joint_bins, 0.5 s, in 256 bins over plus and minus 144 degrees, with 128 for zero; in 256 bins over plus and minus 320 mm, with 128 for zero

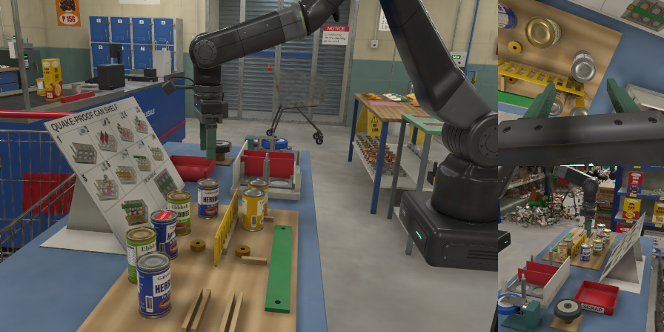R joints -9 47 62 0 70 -13, 670 27 180, 0 -1 -100, 37 -93 1, 75. Torso joints 503. Base. Camera 487 913 419, 9 -95 -29, -99 -11 4

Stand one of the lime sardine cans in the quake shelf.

122 136 119 128 129 128 173 128 128 128 128
